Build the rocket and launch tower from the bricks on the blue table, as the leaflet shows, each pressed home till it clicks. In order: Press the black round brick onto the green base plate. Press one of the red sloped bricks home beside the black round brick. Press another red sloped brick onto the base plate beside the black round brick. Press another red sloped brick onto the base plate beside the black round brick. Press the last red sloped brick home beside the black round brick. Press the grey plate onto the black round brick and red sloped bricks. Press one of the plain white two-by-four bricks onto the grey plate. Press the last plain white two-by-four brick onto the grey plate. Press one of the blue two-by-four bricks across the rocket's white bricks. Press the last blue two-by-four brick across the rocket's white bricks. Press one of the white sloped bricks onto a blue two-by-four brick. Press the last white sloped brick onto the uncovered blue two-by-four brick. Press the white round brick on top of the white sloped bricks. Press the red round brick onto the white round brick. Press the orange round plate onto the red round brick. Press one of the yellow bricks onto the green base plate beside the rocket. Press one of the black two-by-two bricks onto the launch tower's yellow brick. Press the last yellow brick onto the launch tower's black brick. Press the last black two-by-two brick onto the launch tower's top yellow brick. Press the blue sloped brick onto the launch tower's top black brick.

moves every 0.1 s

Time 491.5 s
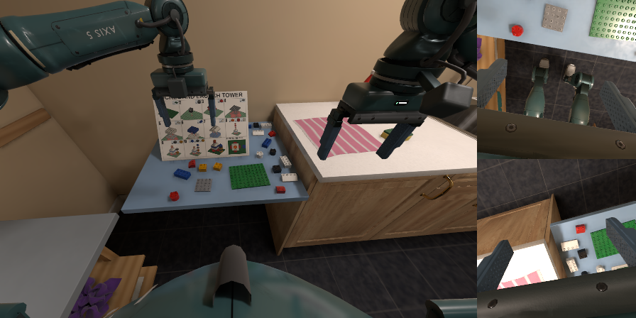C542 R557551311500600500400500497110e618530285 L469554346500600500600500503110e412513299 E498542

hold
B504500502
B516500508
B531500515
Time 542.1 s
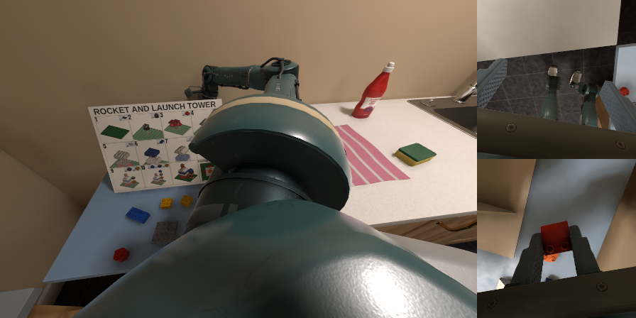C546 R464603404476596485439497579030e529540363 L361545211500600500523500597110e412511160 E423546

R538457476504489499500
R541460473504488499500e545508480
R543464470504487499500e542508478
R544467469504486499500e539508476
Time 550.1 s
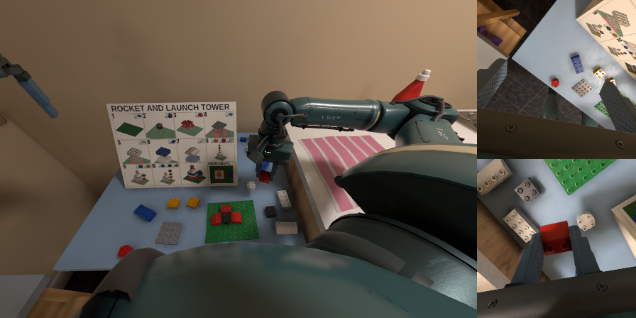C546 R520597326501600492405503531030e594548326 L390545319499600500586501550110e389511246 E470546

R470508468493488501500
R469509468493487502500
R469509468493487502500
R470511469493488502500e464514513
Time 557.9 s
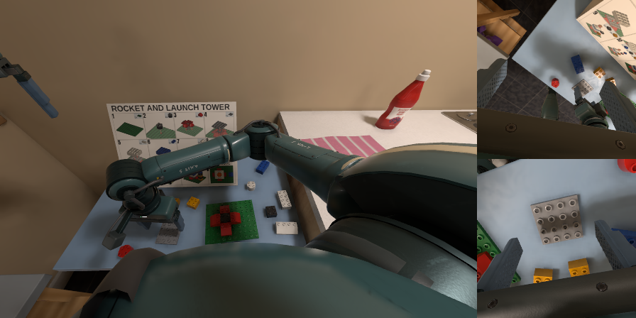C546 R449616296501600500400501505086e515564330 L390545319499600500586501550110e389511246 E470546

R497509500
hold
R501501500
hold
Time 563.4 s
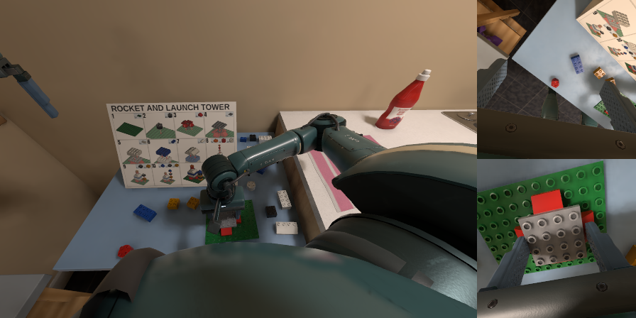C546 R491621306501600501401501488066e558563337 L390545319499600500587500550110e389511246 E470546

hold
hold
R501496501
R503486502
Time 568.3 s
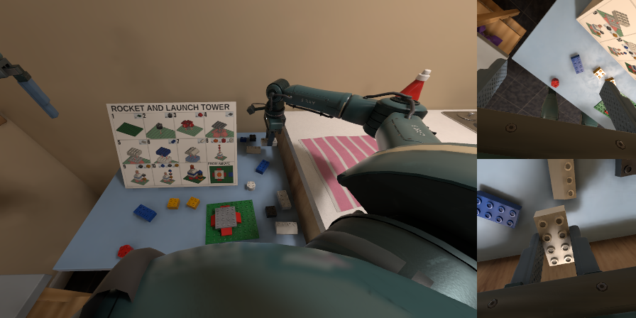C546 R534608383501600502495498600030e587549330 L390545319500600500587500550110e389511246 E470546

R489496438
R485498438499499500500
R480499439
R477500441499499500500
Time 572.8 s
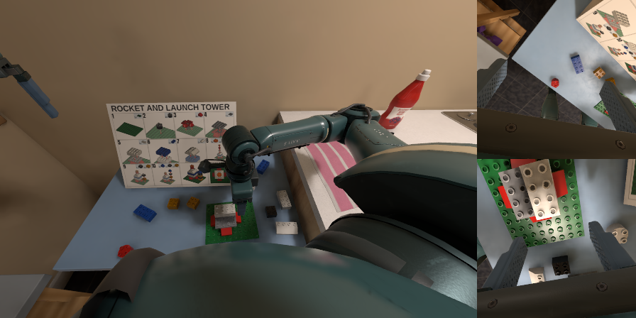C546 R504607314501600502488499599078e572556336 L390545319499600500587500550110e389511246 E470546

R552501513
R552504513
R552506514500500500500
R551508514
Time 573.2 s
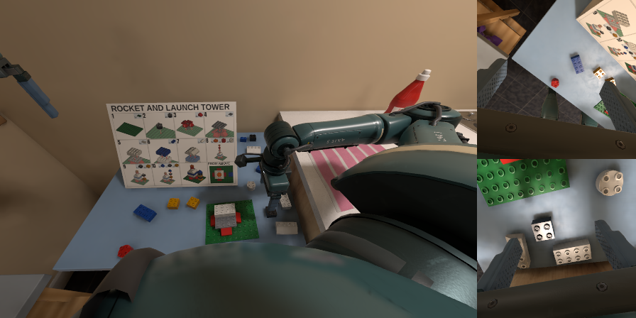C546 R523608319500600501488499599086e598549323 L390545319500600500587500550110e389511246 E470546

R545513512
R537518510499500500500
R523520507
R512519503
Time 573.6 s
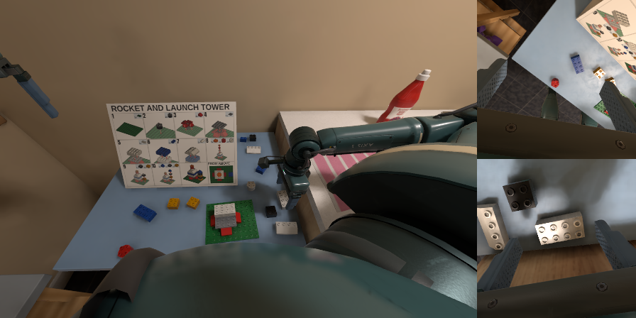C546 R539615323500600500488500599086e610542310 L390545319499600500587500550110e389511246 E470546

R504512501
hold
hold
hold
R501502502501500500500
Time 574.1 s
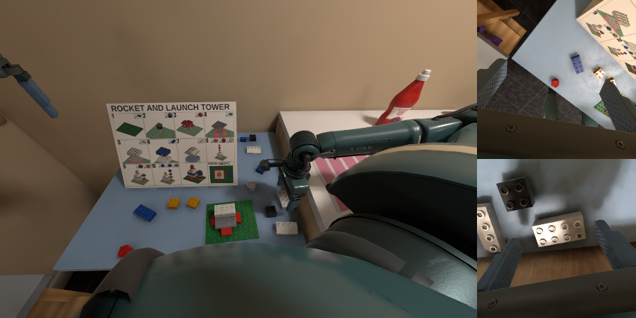C546 R540618323500600500488500599086e611542310 L390545319499600500586500550110e389511246 E470546

R503506503
R503512502501501499500
R501516501501501499490
R500515500
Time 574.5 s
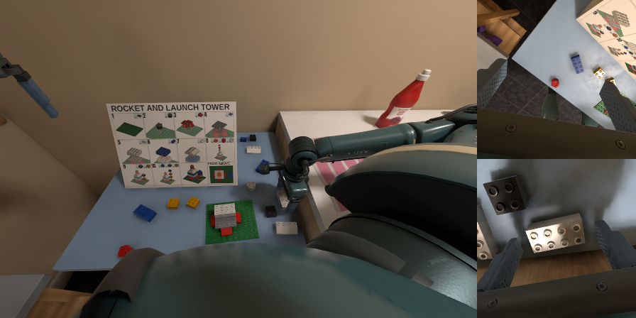C546 R541623324502600502489499599081e610543310 L390545319499600500586500550110e389511246 E470546

R500510500
R500504500
hold
R500500500
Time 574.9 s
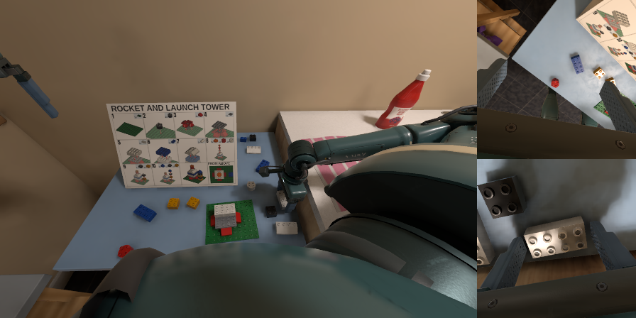C546 R541625324501600502489498599076e610544311 L390545319499600500586500550110e389511246 E470546

R500500500500500500476
hold
hold
hold
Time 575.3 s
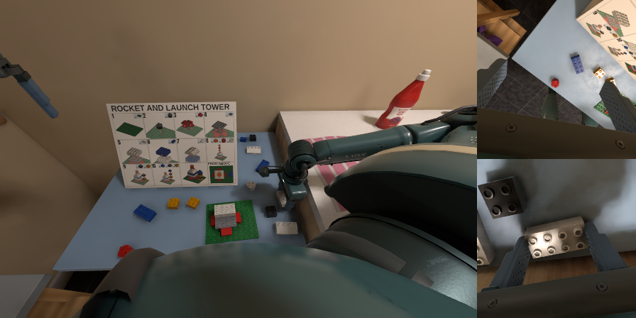C546 R541625324501600502489498599062e610544311 L390545319499600500586500550110e389511246 E470546

hold
hold
R497489499
R491477496500498500500
R477470489500495500500
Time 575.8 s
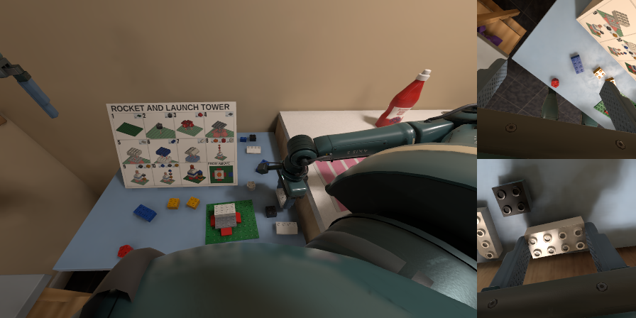C546 R539618323501600502487498599062e610544311 L390545319499600500586500550110e389511246 E470546

R464471482500490500500e477511526
R454475478500481500500e464517537
R451479477499474500500e452518541
R454485478499468500500e448516538
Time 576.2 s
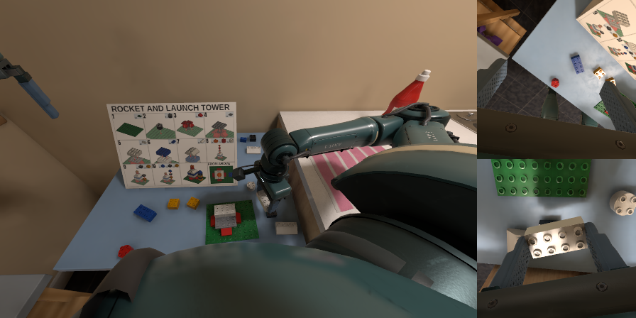C546 R519609314501600501459499591062e595550324 L390545319499600500586501550110e389511246 E470546

R459488481500465500500e449513531
R465491483500463500500e453509524
R468492485500463501500
R471494487500463501500
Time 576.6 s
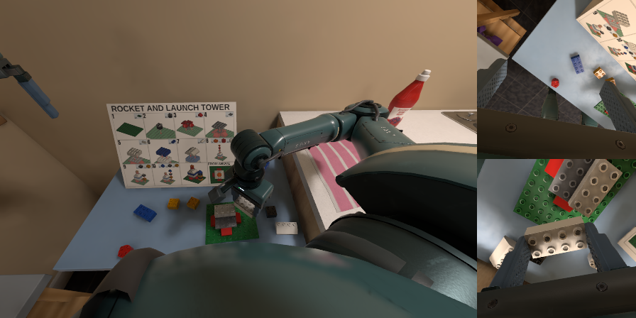C546 R505605307500600502418499558062e575554335 L390545319499600500586501550110e389511246 E470546

R473495487500462500500
R474497488500462500500
R476501489500463500500
R480509490500467501500
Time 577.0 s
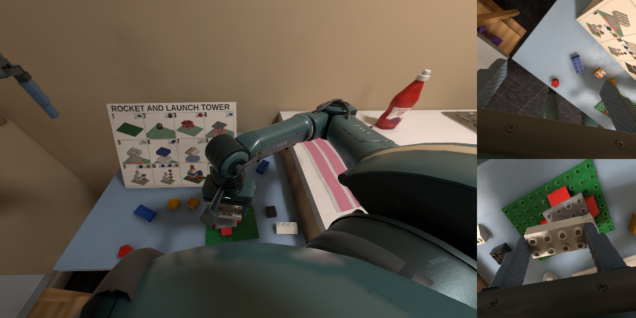C546 R494605302500600501400500508062e560555339 L390545319499600500586501550110e389511246 E470546

R484518492500473501500
R491523496500485501500
R496522499
R500514500500499500500
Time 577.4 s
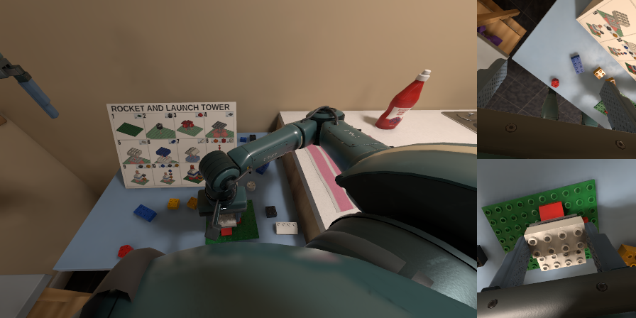C546 R491613301499600501401499489062e555559338 L390545319499600500587501550110e389511246 E470546

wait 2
R500500500
hold
R500502503
R501503505
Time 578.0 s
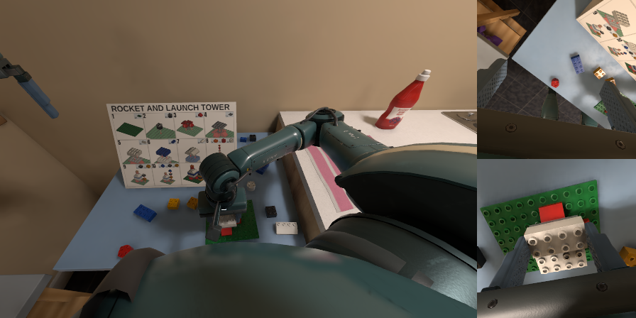C546 R491614301499600501401499488062e556560338 L390545319499600500587500550110e389511246 E470546

R501504504
R500504501
R499505500
R500507500
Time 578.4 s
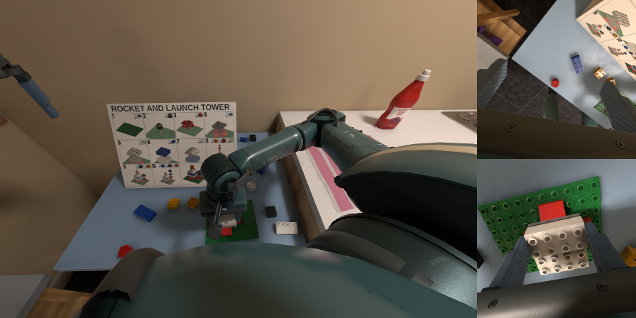C546 R491616302499600501401500488062e557561338 L390545319499600500586500550110e389511246 E470546

R501508500
R501512499
R502516499
R502515499
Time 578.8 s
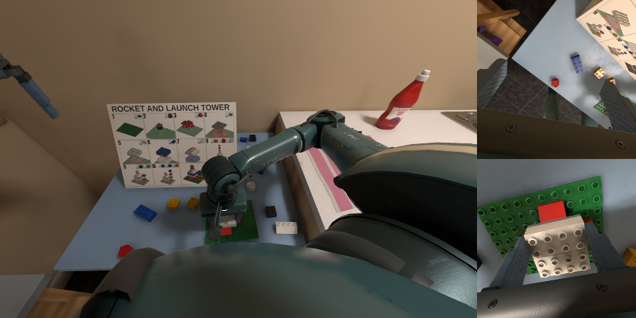C546 R491617302499600502401499488063e557561338 L390545319499600500587500550110e389511247 E470546

R501509499
R501502500
R500501500499500499500
hold
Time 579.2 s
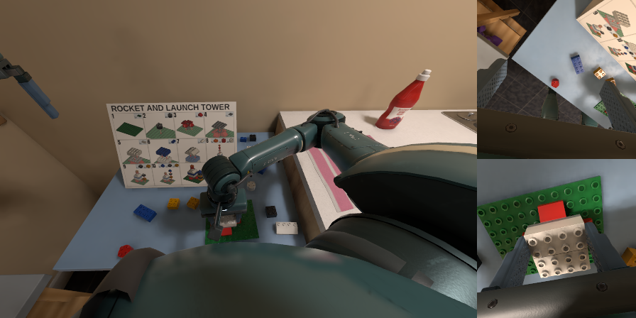C546 R491617302499600502401499488062e557561338 L390545319499600500586500550110e389511246 E470546

hold
hold
R501501500499500499514
R501501500499500499512
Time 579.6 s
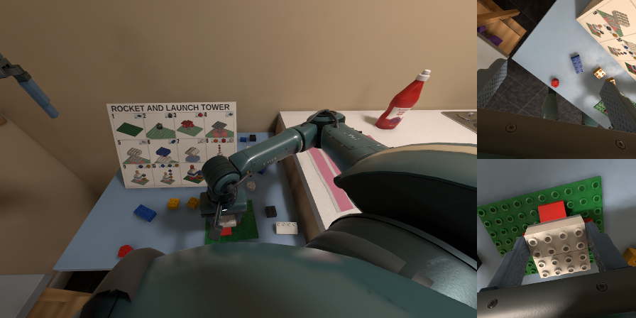C546 R491617302499600501401499488069e557561338 L390545319499600500586500550110e389511246 E470546

hold
hold
R500498499
R500489500
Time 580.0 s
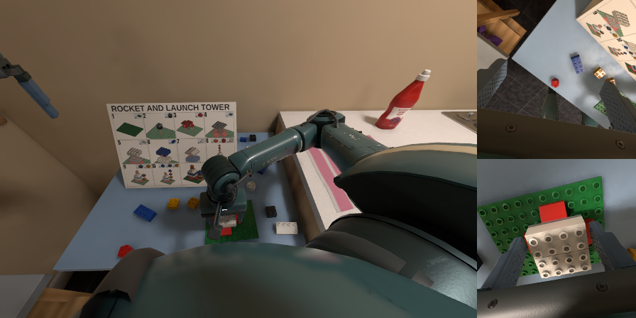C546 R491617302500600501401500488074e557561338 L390545319499600500587500550110e389511246 E470546

R498478500
R490469502501501500500
R479467503501501500506
R462479506500503500500
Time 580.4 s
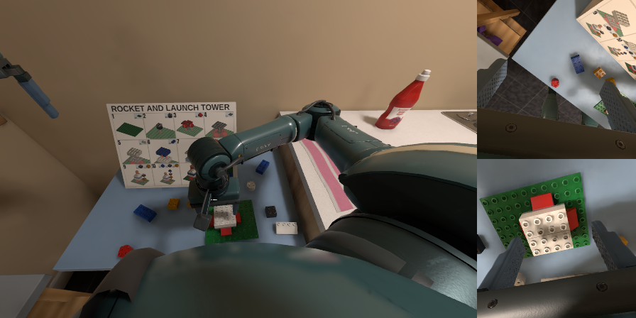C546 R487606302500600502401500489079e551556340 L390545319499600500586501550110e389511246 E470546

R448496508499505500506
R441508509500507500500
R440512509500509500500
R441514508500512500500
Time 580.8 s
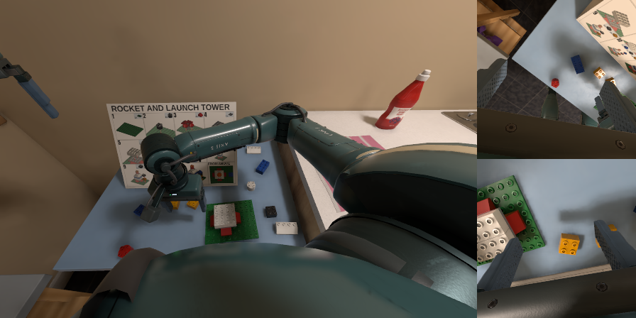C546 R461607306501600500400501501085e531557338 L390545319499600500586501550110e389511246 E470546

R441516508500514500500
R442517508500516501500
R443516508500518501504
R448515508501518501500
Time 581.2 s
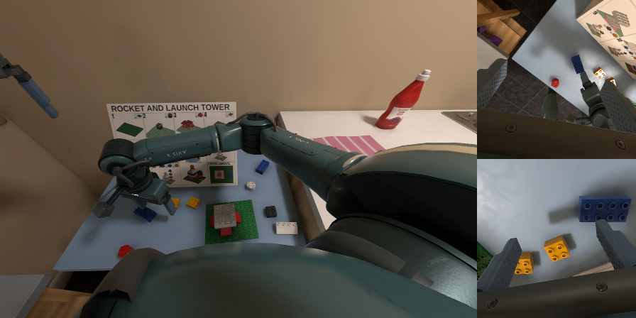C546 R441613309501600500402501521088e512559330 L390545319499600500586501550110e389511246 E470546

R454514507501517501500
R465511506501514500497
R475507504500510500500
R487504503501505501500
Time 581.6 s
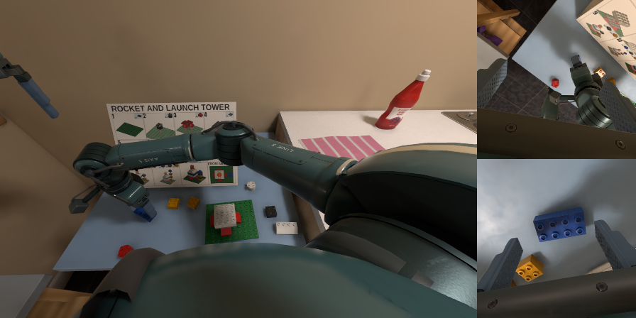C546 R426617311502600500408502540086e499559321 L390545319499600500586501550110e389511246 E470546

hold
hold
hold
hold
hold
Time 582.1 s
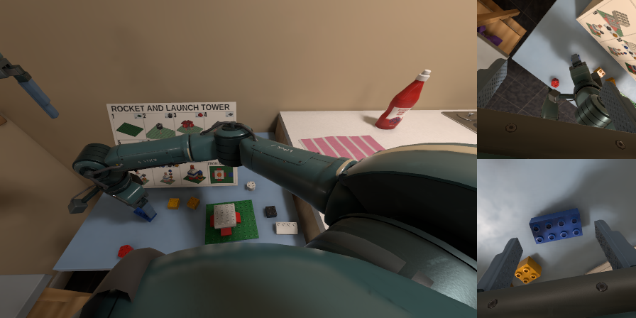C546 R425617311501600501409500541086e498559320 L390545319499600500587500550110e389511246 E470546

R500511500
R500521500500501500490
R500521500
R500513500
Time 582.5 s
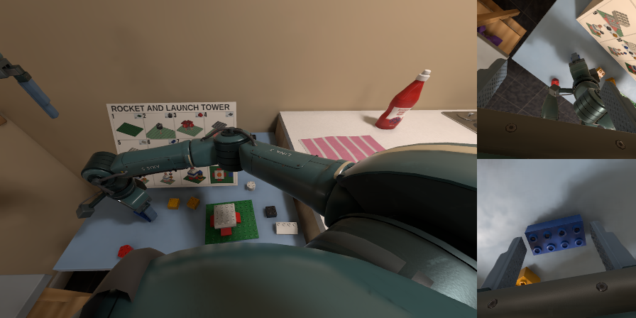C546 R425624311501600501409500542076e498562319 L390545319499600500586500550110e389511246 E470546

hold
hold
hold
R500500500500500500476
hold
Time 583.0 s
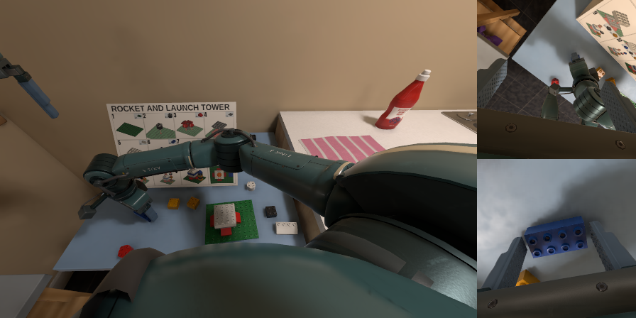C546 R425625311501600501409500542071e498563319 L390545319499600500586500550110e389511246 E470546

hold
hold
hold
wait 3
R500489500
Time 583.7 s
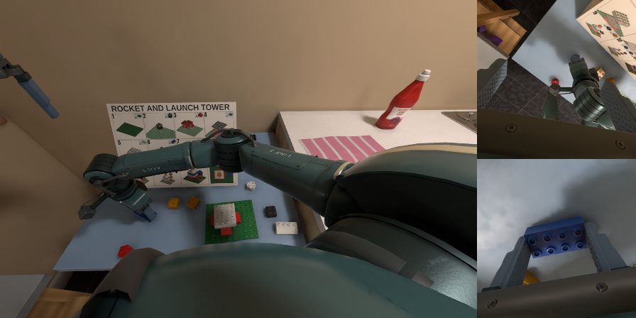C546 R425625311501600501409500542062e498563319 L390545319499600500586500550110e389511246 E470546

R502477500500501500500
R511465500500505500500
R522462498499510500500
R535466497500516500500
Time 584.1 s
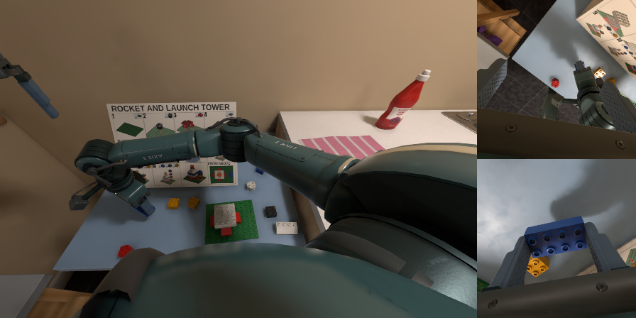C546 R427614311500600501411500546062e502558324 L390545319499600500586500550110e389511246 E470546

R546475496500521499500
R553485495500525499500
R556492495499526499500
R557496494499526499500
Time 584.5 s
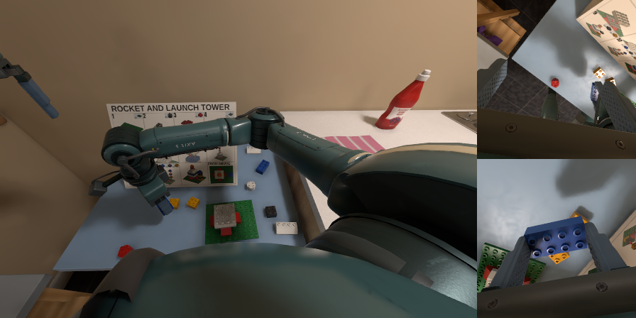C546 R449605309500600501433499574062e519558334 L390545319499600500587500550110e389511246 E470546

R556497494500527499500
R556499494500527499500
R556501495499526499500
R553505495499524499500e547497506
